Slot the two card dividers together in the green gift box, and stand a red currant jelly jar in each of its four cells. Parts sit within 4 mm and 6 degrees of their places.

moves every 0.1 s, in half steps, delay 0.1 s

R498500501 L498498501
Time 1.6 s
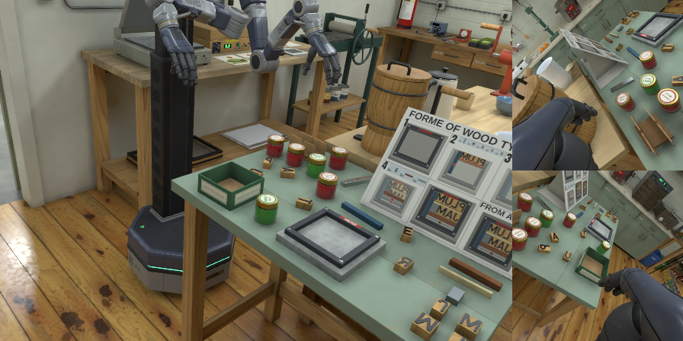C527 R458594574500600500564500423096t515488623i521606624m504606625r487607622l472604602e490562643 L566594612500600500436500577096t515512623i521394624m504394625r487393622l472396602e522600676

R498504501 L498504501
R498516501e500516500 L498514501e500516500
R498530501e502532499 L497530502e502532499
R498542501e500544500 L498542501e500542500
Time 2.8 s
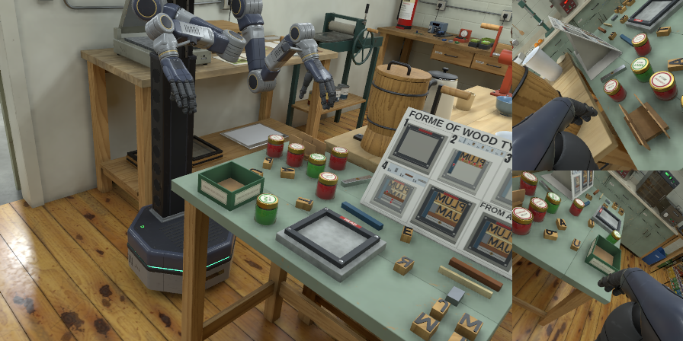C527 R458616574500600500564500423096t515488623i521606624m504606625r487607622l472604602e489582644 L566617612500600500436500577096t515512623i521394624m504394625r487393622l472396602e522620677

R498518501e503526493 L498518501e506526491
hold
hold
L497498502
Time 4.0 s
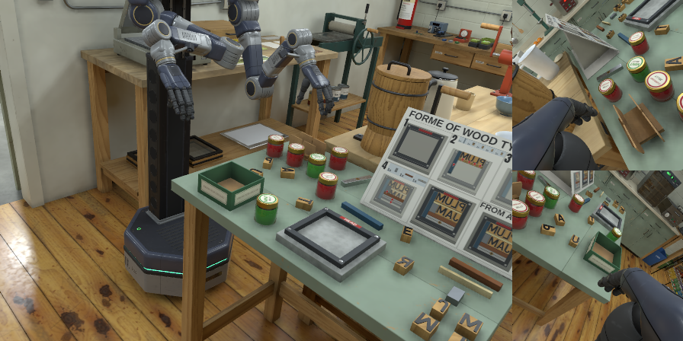C527 R456620569500600500565500424096t515488623i521606624m504606625r487607622l472604602e487588639 L563620609500600500435500576096t515512623i521394624m504394625r487393622l472396602e519626673

B511460512
B513455513
B514450514
B515446516
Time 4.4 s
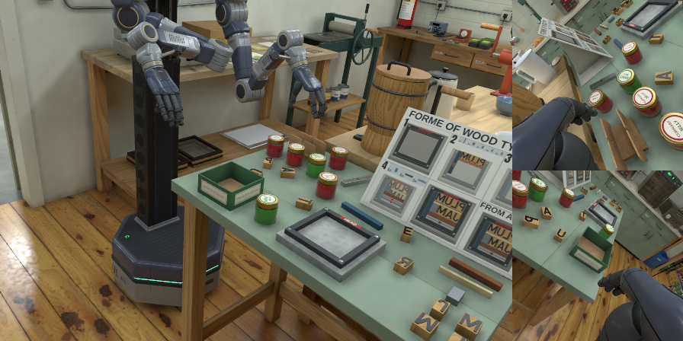C527 R449620554500600500568500427096t515488623i521606624m504606625r487607622l472604602e479588626 L555620597500600500432500573096t515512623i521394624m504394625r487393622l472396602e510626660

B516442518
B518438518
B518435519
B519433519
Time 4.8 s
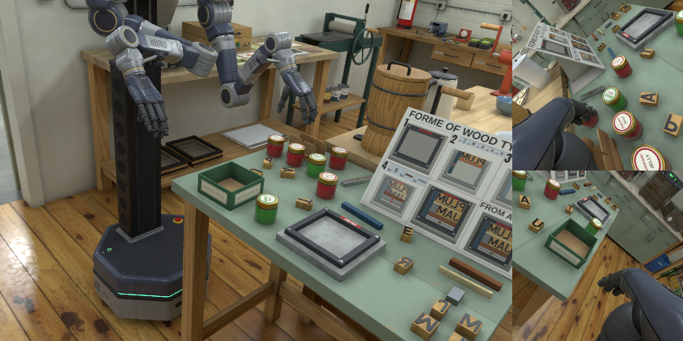C527 R441620531500600500572500430096t515488623i521606624m504606625r487607622l472604602e467588606 L545620581500600500428500570096t515512623i521394624m504394625r487393622l472396602e497626642

B519432520
B520432520
B519432520
B519433520
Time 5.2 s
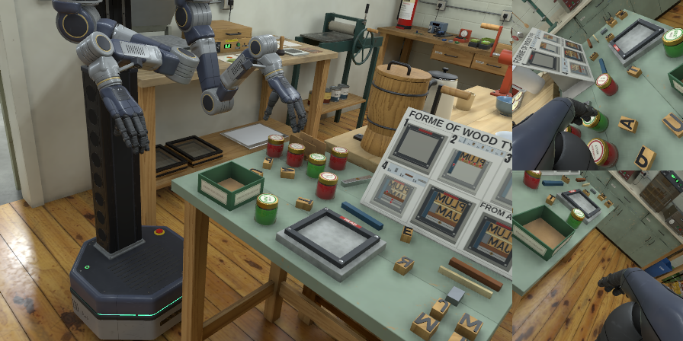C527 R434620505500600500576500435096t515488623i521606624m504606625r487607622l472604602e455588581 L534620560500600500424500565096t515512623i521394624m504394625r487393622l472396602e482626619

B519434520
B518437519
B517440518
B516443516
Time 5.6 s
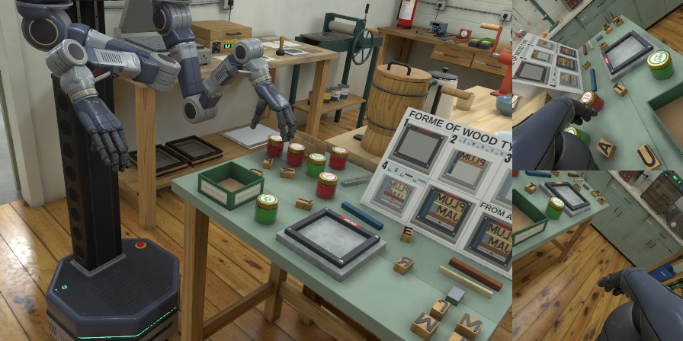C527 R428620479500600500580500440096t515488623i521606624m504606625r487607622l472604602e444588557 L525620541500600500420500560096t515512623i521394624m504394625r487393622l472396602e469626596

B515447515
B513452514
B512458513
B510463511
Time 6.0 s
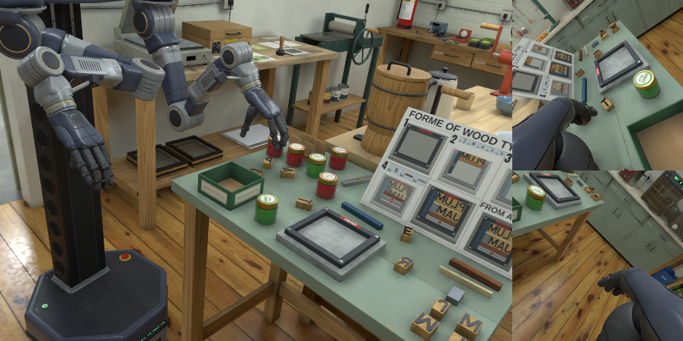C527 R424620459500600501582500443096t515488623i521606624m504606625r487607622l472604602e437588536 L518620525500600500418500557096t515512623i521394624m504394625r487393622l472396602e460626577

B508469509
B507476507
B505483505
B503490503
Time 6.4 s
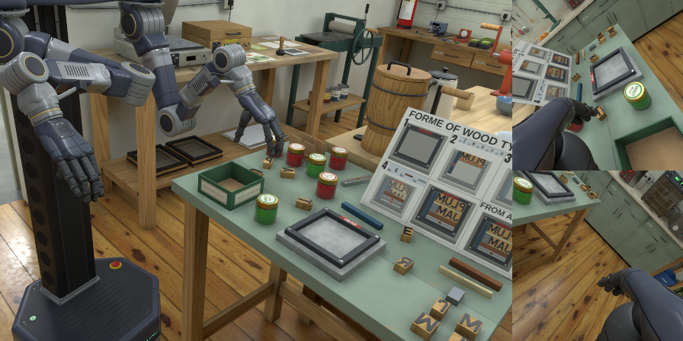C527 R423620448500600501584500445096t515488623i521606624m504606625r487607622l472604602e433588524 L515620516500600500416500554096t515512623i521394624m504394625r487393622l472396602e455626565

hold
hold
hold
hold
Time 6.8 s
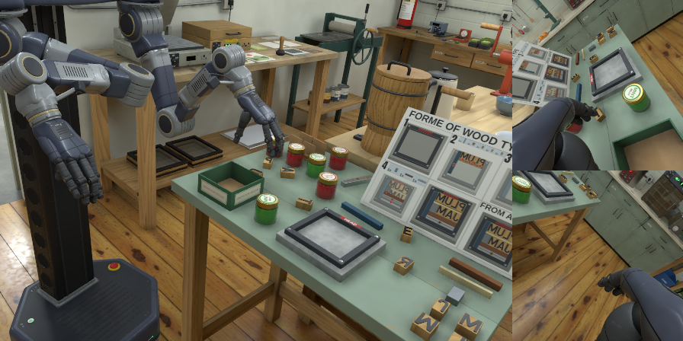C527 R423620447500600500584500446096t515488623i521606624m504606625r487607622l472604602e433588522 L515620515500600500416500554096t515512623i521394624m504394625r487393622l472396602e454626563

hold
hold
hold
Li501500500r500511501l500502501
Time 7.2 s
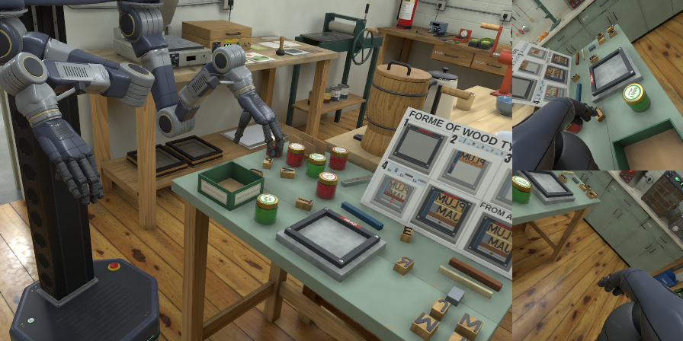C527 R423620447500600500584500446096t515488623i521606624m504606625r487607622l472604602e433588522 L515620515500600500416500554096t515512623i521394624m504394625r487393622l472396602e454626563

Li502500500m501500500r500542494l502524507
Lm502500500r502564467l506554496
Li502500500r503553448l507562468
Lr502524454l504539454
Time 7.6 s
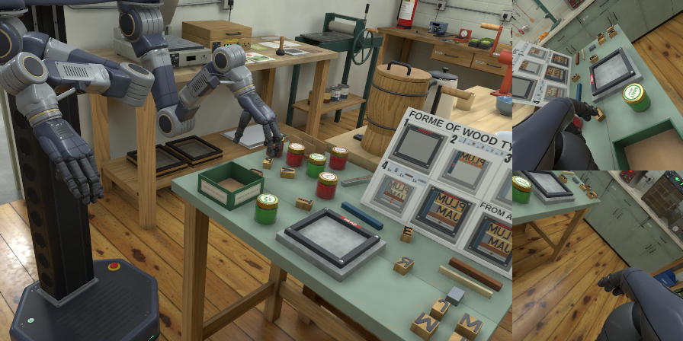C527 R423620447500600500584500446096t515488623i521606624m504606625r487607622l472604602e433588522 L515620515500600500416500554096t515512623i523395624m505394625r488448604l476435606e454626563

Lr501504475l502513462
Ll500499484
Lr500500498l501500495
Lr500500498
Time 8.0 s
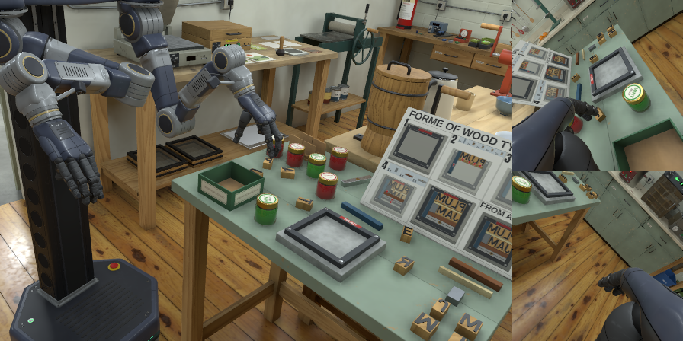C527 R423620447500600500584500446096t515488623i521606624m504606625r487607622l472604602e433588522 L515620515500600500416500554096t515512623i524395624m506394625r490460568l479461561e454626563

Ri501500500r500489501l500498501 Ll501500498
Ri502500500m501500500r500458494l502476507
Rm502500500r502436467l506446496 Ll500500499
Ri502500500m502500500r503448447l507438468
Rr502476454l504461454
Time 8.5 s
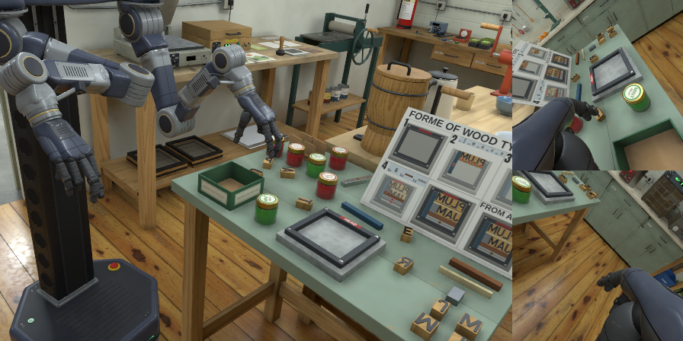C527 R423620447500600500584500446096t515488623i523605624m505606625r488551604l476565606e433588522 L515620515500600500416500554096t515512623i524395624m506394625r490460566l479461560e454626563

Rr501496475l502487462
Rr500500493l500501484
Rl501500495
R497498499r500500498
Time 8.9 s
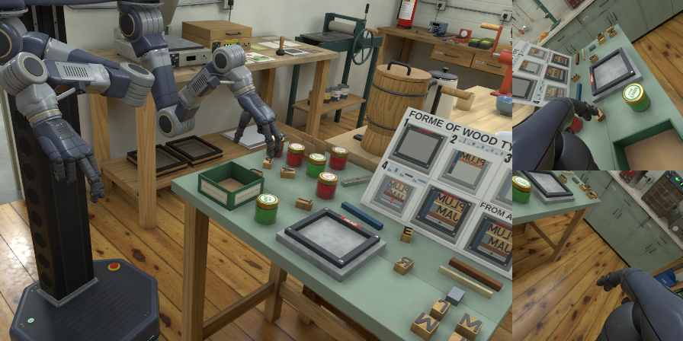C527 R423620447500600500584500446096t515488623i524605624m506606625r490540568l478539562e433588522 L515620515500600500416500554096t515512623i524395624m506394625r490460566l479461560e454626563

R501494494498500497500l501500498
R507486488494500494500
R511478481493500493500l500500499e504504488
R516468473491500489500e506506480
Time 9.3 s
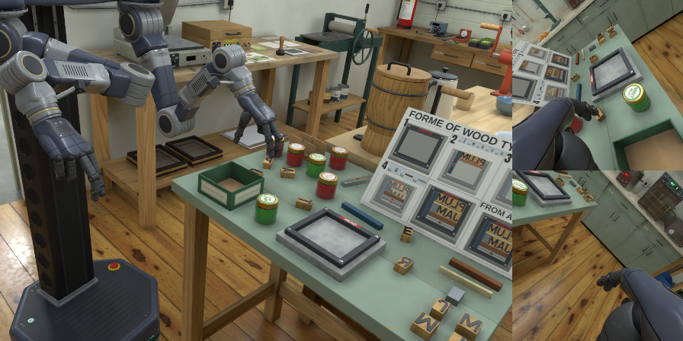C527 R424618445502600497584497446096t515488623i524605624m506606625r490540566l479539560e433588521 L515620515500600500416500554096t515512623i524395624m506394625r490460566l479461560e454626563

R519458466486500485500e507506474
R523448461482498483500e506506470
R525438458479498483500e506508465
R524428453475498480500e507508460
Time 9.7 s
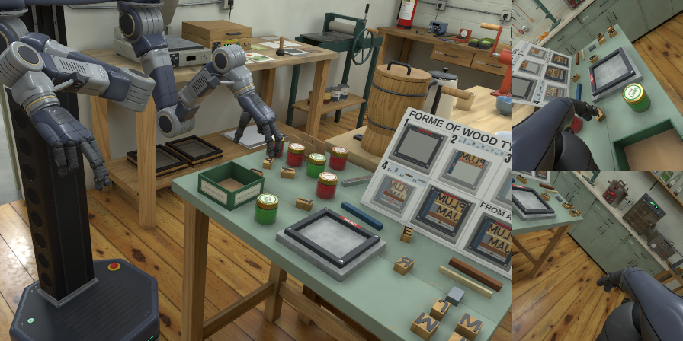C527 R430608436513598486583482448096t515488623i524605624m506606625r490540566l479539560e434589516 L515620515500600500416500554096t515512623i524395624m506394625r490460566l479461560e454626563

R524418453474496479500e507508452
R525408455470494479500e504506447
R523400459467492479500e502510444
R523396466465490480500e498512439
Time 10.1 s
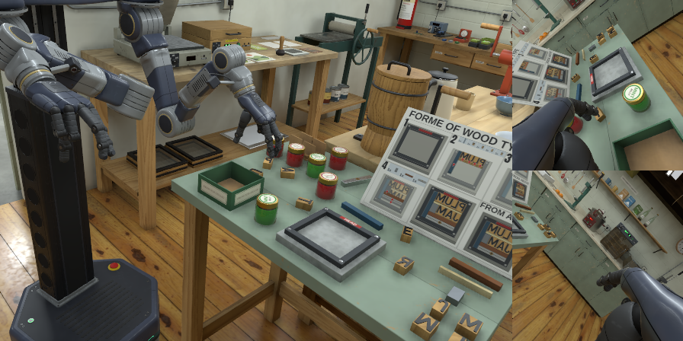C527 R436589425528590467581459457096t515488623i524605624m506606625r490540566l479539560e436590505 L515620515500600500416500554096t515512623i524395624m506394625r490460566l479461560e454626563

R521392474463486484500e497512433
R520392482461484487500e492512429
R519394492460482490500e486512428
R520402506461480495500e482512428
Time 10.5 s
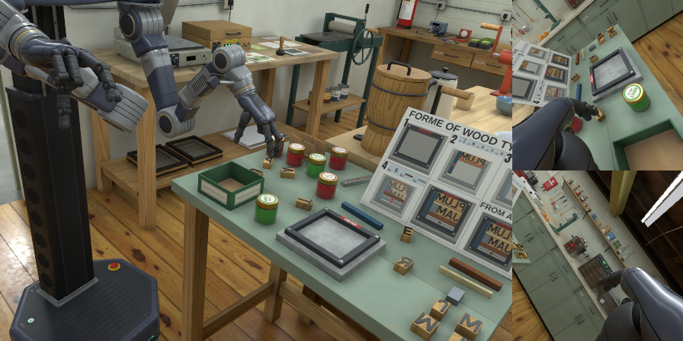C527 R442565419542574447579442480096t515488623i524605624m506606625r490540566l479539560e435592490 L515620515500600500416500554096t515512623i524395624m506394625r490460566l479461560e454626563

R523412516460478500500e475514425
R525424524463476505500e471514423
R527438527465476509500e466510422
R528450532469476511500e460508424
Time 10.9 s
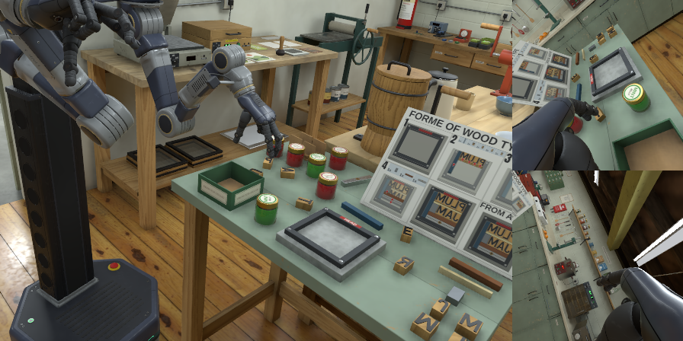C527 R448546422550558436581442510096t515488623i524605624m506606625r490540566l479539560e430594473 L515620515500600500416500554096t515512623i524395624m506394625r490460566l479461560e454626563

R527460535474476512500e454502422
R527468535482478512500e449496421
R528476532488482510500e440492420
R527482527493484512500e439484421
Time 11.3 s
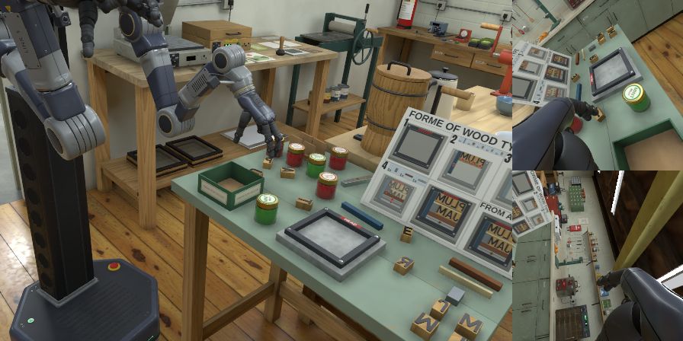C527 R455538429555552435583455533096t515488623i524605624m506606625r490540566l479539560e421594456 L515620515500600500416500554096t515512623i524395624m506394625r490460566l479461560e454626563

R525492524502486513500e435478426
R522504519509490513500e428474430
R519518514515494516500e421474434
R516534506522498519500e417472442
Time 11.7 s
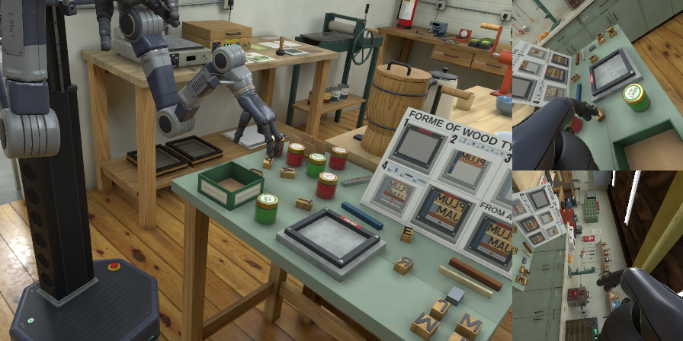C527 R460538434553560440585463539096t515488623i524605624m506606625r490540566l479539560e406589439 L515620515500600500416500554096t515512623i524395624m506394625r490460566l479461560e454626563

R508546497526502521500e415472450
R501556490529506522500e416472459
R495560484531510522500e416472466
R487564480534516523500e419472474
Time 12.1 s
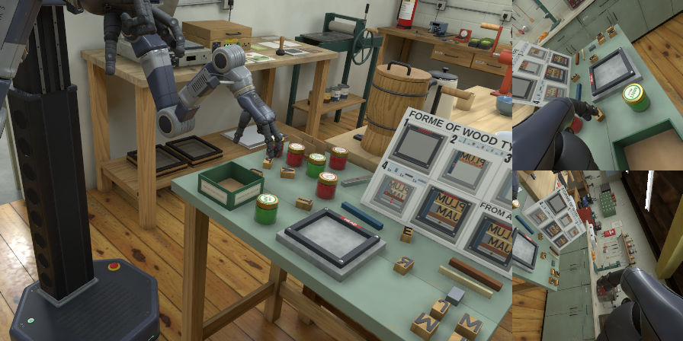C527 R462550433539579452591472529096t515488623i524605624m506606625r490540566l479539560e388582428 L515620515500600500416500554096t515512623i524395624m506394625r490460566l479461560e454626563

R479566475536520522500e420474480
R474564474535520520500e425476487
R471560474533522517500e431476493
R469556475530524516500e440478496
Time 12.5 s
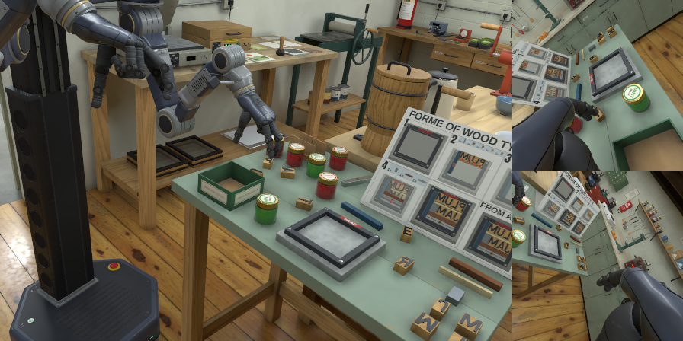C527 R456565427519594471598483509096t515488623i524605624m506606625r490540566l479539560e370576423 L515620515500600500416500554096t515512623i524395624m506394625r490460566l479461560e454626563

R467550476529524515500e450480500
R470542479525522512500e451480501
R470536484521520510500e459482503
R474530486520518509500e466488503
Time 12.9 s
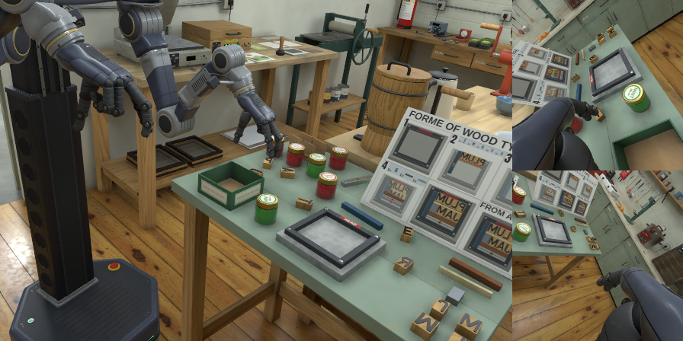C527 R449577423505599489599494488096t515488623i524605624m506606625r490540566l479539560e358571423 L515620515500600500416500554096t515512623i524395624m506394625r490460566l479461560e454626563

R478524488516514506500e473490503
R484516494510510505500e482494502
R491508497505506504500e491496501
hold
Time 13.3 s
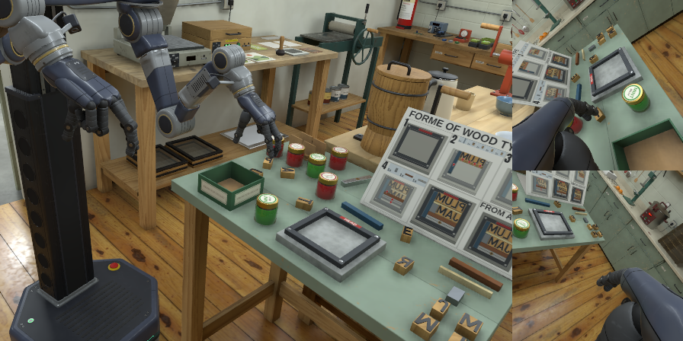C527 R445582420500600500598500479096t515488623i524605624m506606625r490540566l479539560e351569424 L515620515500600500416500554096t515512623i524395624m506394625r490460566l479461560e454626563

hold
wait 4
R499496506
hold
R499498506
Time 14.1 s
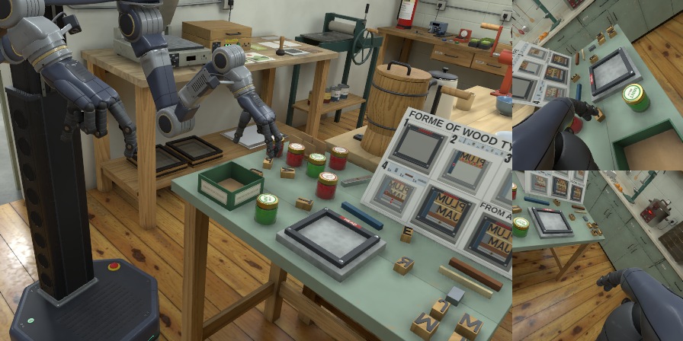C527 R444582420500600500598500478096t515488623i524605624m506606625r490540566l479539560e351568424 L515620515500600500416500554096t515512623i524395624m506394625r490460566l479461560e454626563

hold
hold
Rt500505501i500492501m500495500 L506500517500494500500t500495501i500508501m500505500
Rt500512501i500485501m500488500 L514502532499486498500t500488501i500515501m500512500
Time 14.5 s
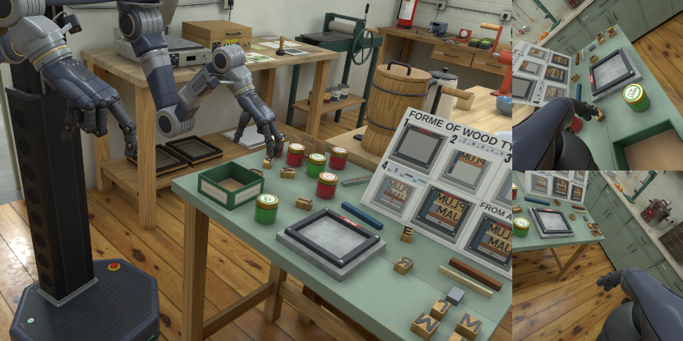C527 R444582420500600500598500478096t515488623i524605624m506606625r490540566l479539560e351568424 L515620515500600500416500554096t515512623i524395624m506394625r490460566l479461560e454626563

Ri500486501m500488500 L521504546499480498500i500514501m500512500
Rt500513500i500489500m500488500 L527506556501476497500t500487500i500511500m500512500
Rt500512500i500489500m500488500 L530506561501474497500t500487500i500511500m500512500
Rt500514500i500489500m500488500 L532504563501472497500t500486500i500511500m500512500
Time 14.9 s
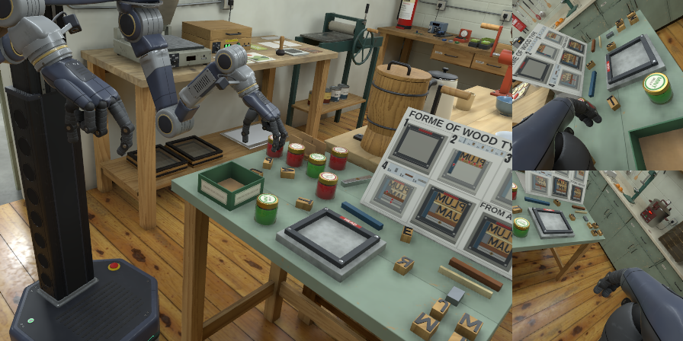C527 R444582421500600500598500478072t515502624i524588626m506592625r490540566l479539560e351568424 L520621525501600500408501540072t515498624i524412626m506408625r490460566l479461560e453627566

Rt500514500i500489500m500488500 L532504563501472497500t500487500i500511500m500512500
Rt500512500i500488500m500488500 L530506561501472497500t500488500i500512500m500512500
Rt500510500i500488500m500488500 L530506561501472497500t500490500i500512500m500512500
Rt500509500i500494500m500488500 L532506563501472497500t500491500i500506500m500512500
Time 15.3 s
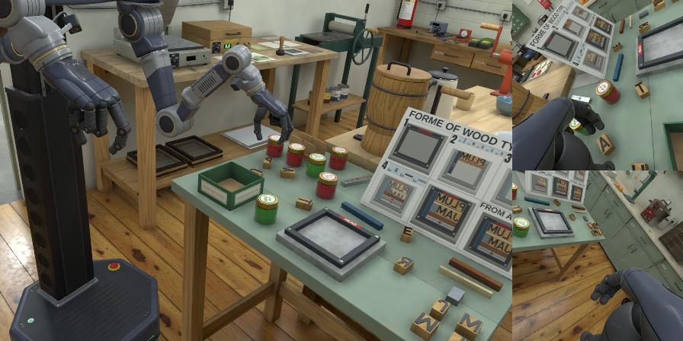C527 R444582420500600500598500478042t515518624i524573626m506576625r490540566l479539560e351568424 L527622539503600501402503519042t515482624i524427626m506424625r490460566l479461560e453628568

Rt500508500i500495500m500495500 L532506563501472497500t500492500i500505500m500505500
Rt500503500m500496500 L530506561499472496500t500498500m500504500
Rt500503500 L530504561499472496500t500497500
Rt500506499i499495499m500495499r500501499l500500499 L530506561501472497500t500494499i499505499m500505499r500499499l500500499
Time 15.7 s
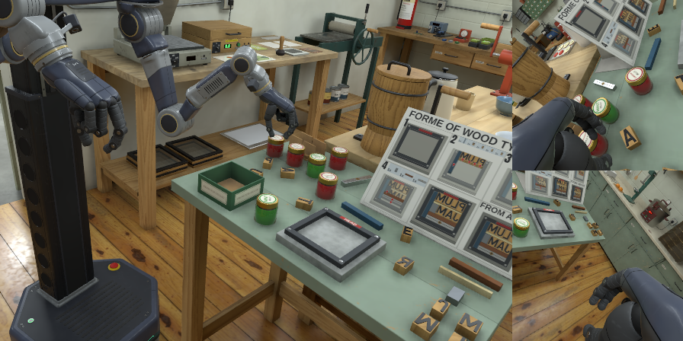C527 R444582421500600500598500478027t515526624i524567626m506568625r490540566l479539560e351568424 L534624552505600502400505498027t515474624i524433626m506432625r490460566l479461560e453628570

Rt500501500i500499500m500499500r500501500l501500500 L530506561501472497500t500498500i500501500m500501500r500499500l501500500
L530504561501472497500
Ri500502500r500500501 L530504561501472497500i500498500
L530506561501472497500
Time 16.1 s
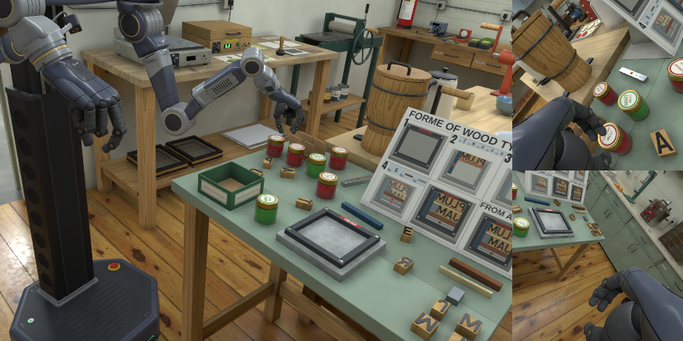C527 R444582421500600500598500478023t515528624i524565626m506566625r490541566l479539560e351568424 L542625565506600503403507476022t515472624i524435626m506434625r490459566l479461560e456627571

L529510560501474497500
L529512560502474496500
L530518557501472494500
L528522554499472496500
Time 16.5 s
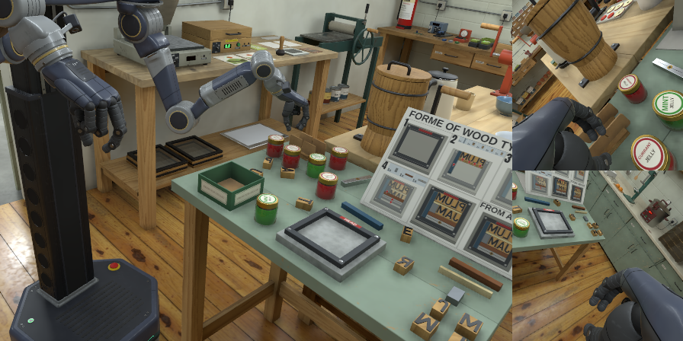C527 R444582421500600500598500478024t515527624i523566625m506566625r490540566l479539560e351568424 L549628578508600505410509457024t515472624i523434625m506434625r490459566l479461560e459626572

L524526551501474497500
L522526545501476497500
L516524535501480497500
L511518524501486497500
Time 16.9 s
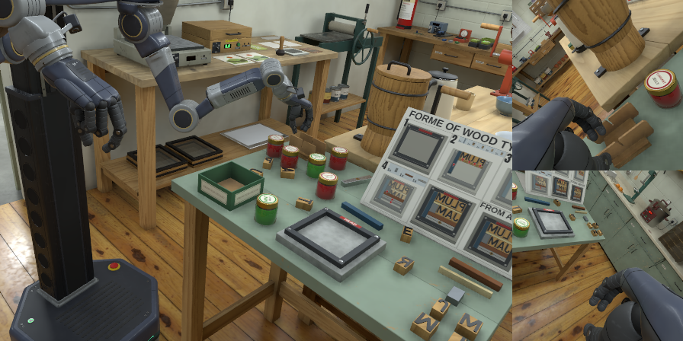C527 R444582421500600500598500478024t515527624i523566625m506566625r490540566l479539560e351568424 L554633589508599506420511440024t515472624i523434625m506434625r490459566l479461560e461625573

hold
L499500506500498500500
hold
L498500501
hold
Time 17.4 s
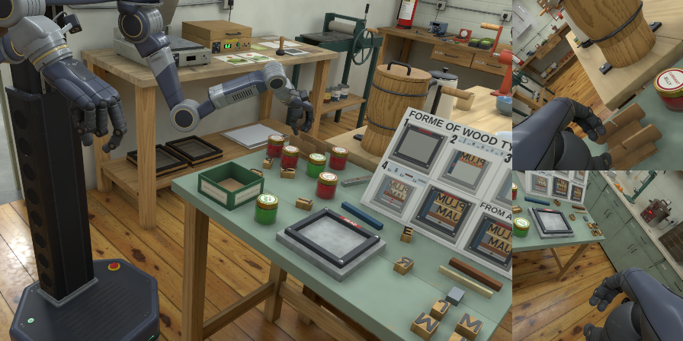C527 R444582421500600500598500478024t515527624i523566625m506566625r490540566l479539560e351568424 L555635591509599507423511437024t515472624i523434625m506434625r490459566l479461560e461625573

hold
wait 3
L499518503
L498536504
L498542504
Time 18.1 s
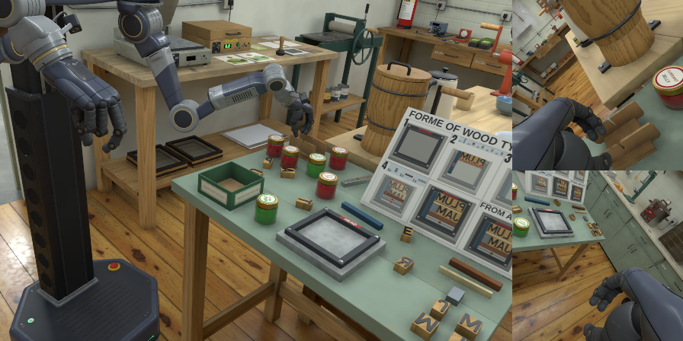C527 R444582421500600500598500478024t515527624i523566625m506566625r490540566l479539560e351568424 L555638591508599507423511437024t515472624i523434625m506434625r490459566l479461560e461625574

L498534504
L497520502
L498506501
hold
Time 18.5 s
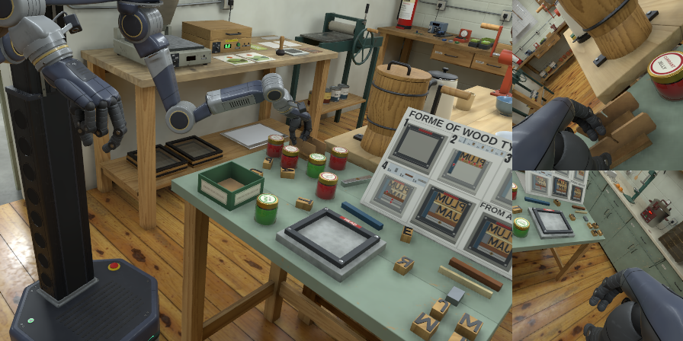C527 R444582421500600500598500478024t515527624i523566625m506566625r490540566l479539560e351568424 L555644591509599507423511437024t515472624i523434625m506434625r490459566l479461560e458627574

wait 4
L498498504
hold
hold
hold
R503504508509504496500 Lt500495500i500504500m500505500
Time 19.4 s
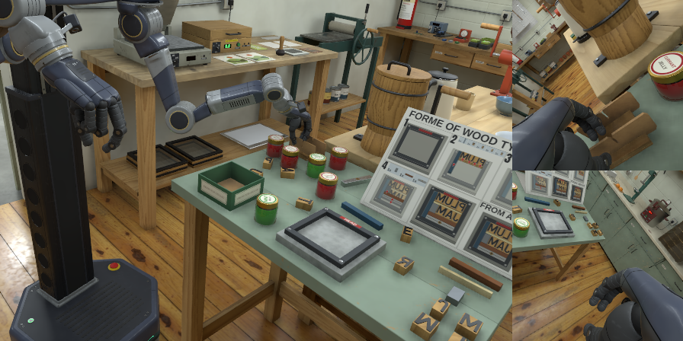C527 R444582421500600500598500478024t515527624i523566625m506566625r490540566l479539560e351568424 L555644591509599507423511437024t515472624i523434625m506434625r490459566l479461560e458627574

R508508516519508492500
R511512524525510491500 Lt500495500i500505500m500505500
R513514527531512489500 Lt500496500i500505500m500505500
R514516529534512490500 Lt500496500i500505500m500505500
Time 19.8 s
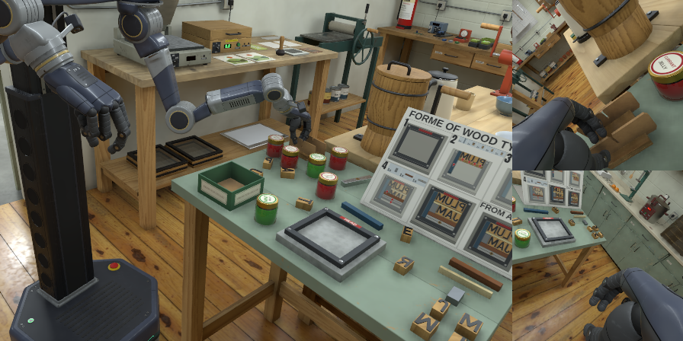C527 R446584424504599512596499473024t515527624i523566625m506566625r490540566l479539560e352573424 L555644591509599507423511437015t515468624i523438625m506438625r490459566l479461560e458627574

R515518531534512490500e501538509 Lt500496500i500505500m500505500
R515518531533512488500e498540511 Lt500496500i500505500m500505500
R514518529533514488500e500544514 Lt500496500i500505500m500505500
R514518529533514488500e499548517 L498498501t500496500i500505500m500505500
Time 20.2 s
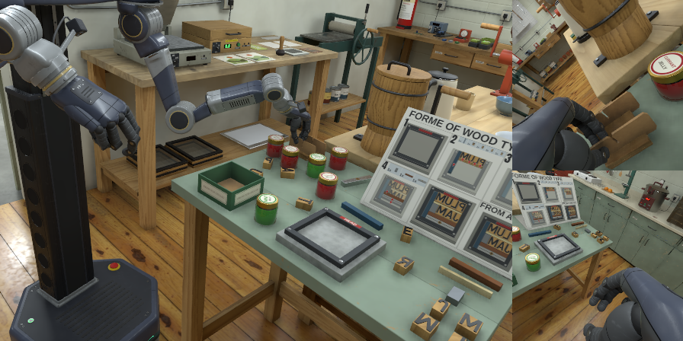C527 R450587431515592536593499464024t515527624i523566625m506566625r490540566l479539560e352582426 L555644591509599507423511437005t515463624i523444625m506444626r490459566l479461560e458627574

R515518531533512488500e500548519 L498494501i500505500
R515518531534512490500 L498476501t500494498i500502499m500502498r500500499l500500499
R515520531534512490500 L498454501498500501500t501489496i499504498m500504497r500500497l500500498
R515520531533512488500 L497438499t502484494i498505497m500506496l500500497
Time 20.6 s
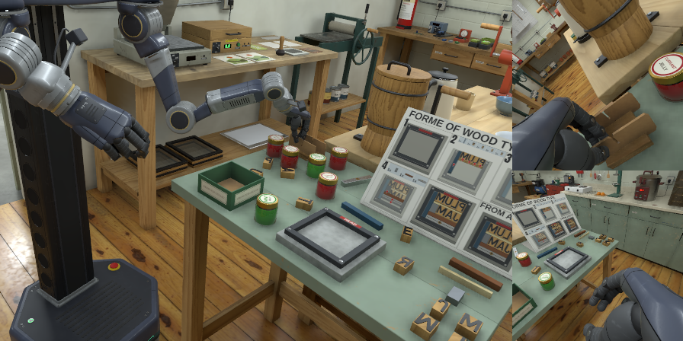C527 R455591438526578556589502455024t515527624i523566625m506566625r490540566l479539560e351592431 L555642591509599507423511437000t515463625i524448626m506447626r490459566l479461560e458627574

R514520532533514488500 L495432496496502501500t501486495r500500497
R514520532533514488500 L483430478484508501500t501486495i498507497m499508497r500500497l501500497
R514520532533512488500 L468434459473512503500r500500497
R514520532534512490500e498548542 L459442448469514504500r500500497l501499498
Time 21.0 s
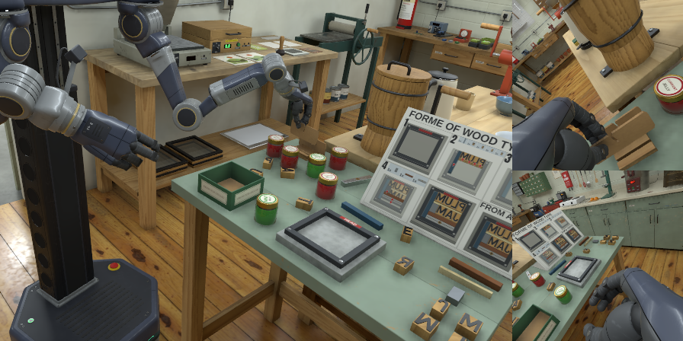C527 R459595445539559571585507447024t515527624i523566625m506566625r490540566l479539560e351605438 L553628589508600501422507438000t515460624i523447625m506447625r490460562l479461556e464623572

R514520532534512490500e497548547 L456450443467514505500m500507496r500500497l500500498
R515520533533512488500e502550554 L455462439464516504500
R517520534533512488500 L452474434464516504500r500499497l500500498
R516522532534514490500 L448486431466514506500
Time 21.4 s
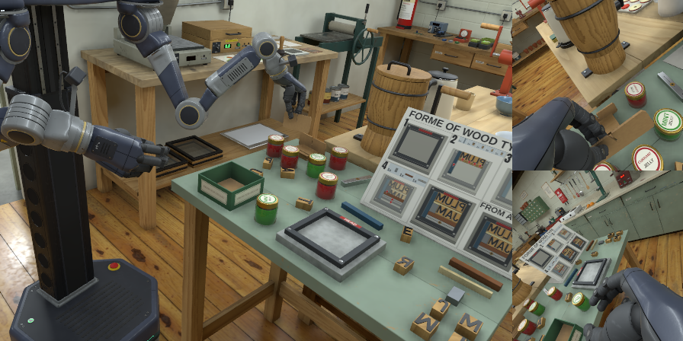C527 R463599452550536579581514443024t515527624i523566625m506566625r490540566l479539560e351616449 L544617575505597476415491447000t515461624i523447625m506448625r490460559l479461554e466621569

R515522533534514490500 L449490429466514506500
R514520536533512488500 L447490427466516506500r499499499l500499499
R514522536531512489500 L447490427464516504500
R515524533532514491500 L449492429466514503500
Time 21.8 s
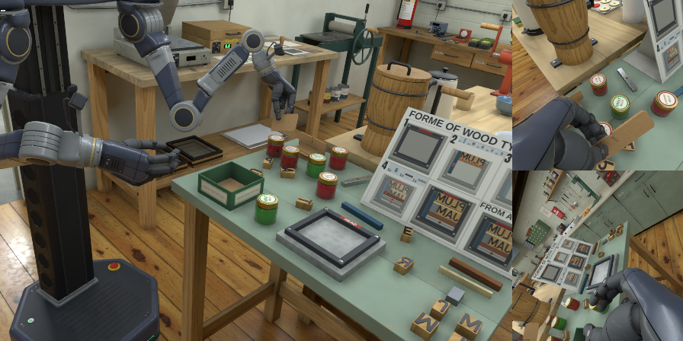C527 R467602460560510580576523440024t515527624i523566625m506566625r490540566l479539560e353627466 L533614558497588452411476462000t515461624i523447625m507448625r490459557l479460552e462622565

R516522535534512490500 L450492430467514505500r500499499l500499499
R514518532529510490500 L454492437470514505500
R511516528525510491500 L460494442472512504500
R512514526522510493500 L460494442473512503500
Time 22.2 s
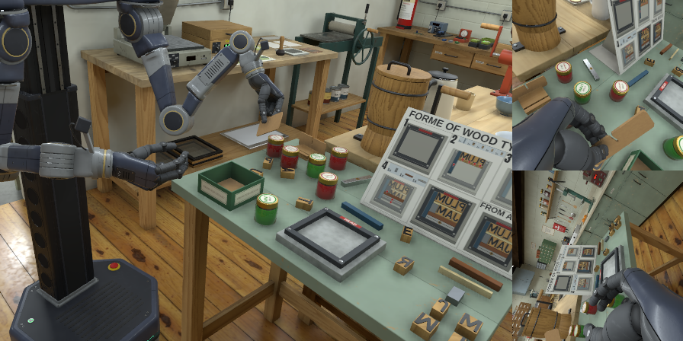C527 R471606466567486573573532440024t515527624i523566625m506566625r490540566l479539560e358634489 L522611542489574433408466478000t515461624i523447625m507448625r490458556l478459551e455625562

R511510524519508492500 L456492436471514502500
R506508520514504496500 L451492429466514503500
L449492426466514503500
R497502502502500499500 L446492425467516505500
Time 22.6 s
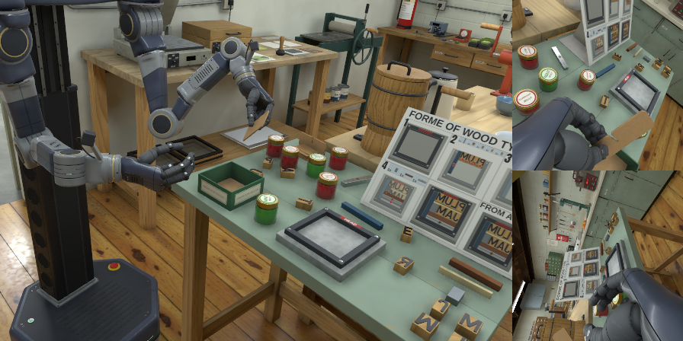C527 R474608471570473566571537440024t515527624i523566625m506566625r490540566l479539560e372633513 L512609527480556420408461496000t515461624i523447625m507448625r490458556l478459551e446629562

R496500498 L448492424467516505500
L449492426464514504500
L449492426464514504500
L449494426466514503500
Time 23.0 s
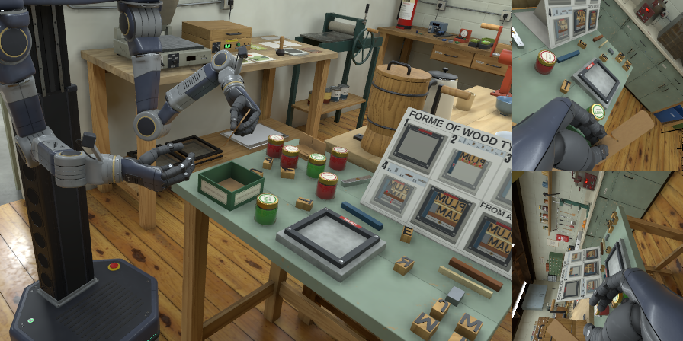C527 R474609471570472566571538441024t515527624i523566625m506566625r490540566l479539560e372633514 L501607510469534411410460516000t515461624i523447625m507448625r490458556l478459551e435632566

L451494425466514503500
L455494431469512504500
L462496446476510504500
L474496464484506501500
